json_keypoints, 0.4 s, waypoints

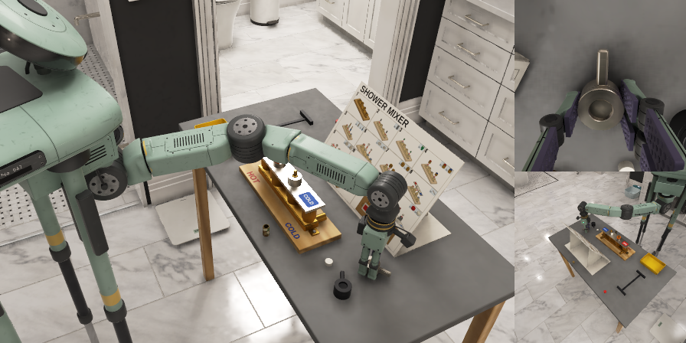R 599 -562 24, 0 0 -100, -97 -25 0, 40. Base. Camera -196 -948 1022, 55 54 -64, 70 -71 0
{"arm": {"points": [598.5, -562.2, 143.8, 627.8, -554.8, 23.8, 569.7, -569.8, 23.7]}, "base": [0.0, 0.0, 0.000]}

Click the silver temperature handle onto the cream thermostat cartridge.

{"arm": {"points": [599.2, -556.8, 191.1, 624.2, -551.2, 71.2, 574.7, -562.4, 71.1]}, "base": [0.3, 0.0, 0.000]}
